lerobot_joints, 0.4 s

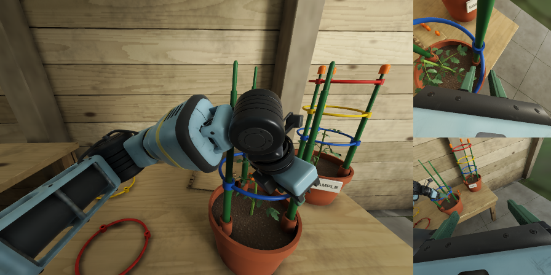R joints 79 91 54 123 -60 109 35, 235 -396 1202, 88 21 -43, 24 -97 2, 110. L joints 130 27 -69 110 75 -87 -132, 549 30 960, 48 -32 -82, -55 -83 0, 30. Torso joints 251. Base. Head 32 22. Camera 239 49 1189, 79 49 -37, 52 -85 0
{"right_j1.pos": 79.4, "right_j2.pos": 90.8, "right_j3.pos": 53.8, "right_j4.pos": 123.1, "right_j5.pos": -60.1, "right_j6.pos": 108.8, "right_j7.pos": 35.3, "right_grip.pos": 100, "left_j1.pos": 130.2, "left_j2.pos": 27.2, "left_j3.pos": -68.8, "left_j4.pos": 109.8, "left_j5.pos": 74.8, "left_j6.pos": -87.1, "left_j7.pos": -132.3, "left_grip.pos": 28, "t1.pos": 251.2, "forward.pos": 0.0, "left.pos": 0.0, "turn_left.pos": 0.0, "pan.pos": 31.6, "tilt.pos": 21.9}

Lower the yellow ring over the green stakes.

{"right_j1.pos": 79.4, "right_j2.pos": 90.8, "right_j3.pos": 53.9, "right_j4.pos": 123.1, "right_j5.pos": -60.0, "right_j6.pos": 108.8, "right_j7.pos": 35.3, "right_grip.pos": 100, "left_j1.pos": 132.5, "left_j2.pos": 29.3, "left_j3.pos": -66.1, "left_j4.pos": 114.7, "left_j5.pos": 77.8, "left_j6.pos": -90.4, "left_j7.pos": -128.3, "left_grip.pos": 28, "t1.pos": 251.2, "forward.pos": 0.1, "left.pos": -0.1, "turn_left.pos": 0.0, "pan.pos": 31.5, "tilt.pos": 21.9}
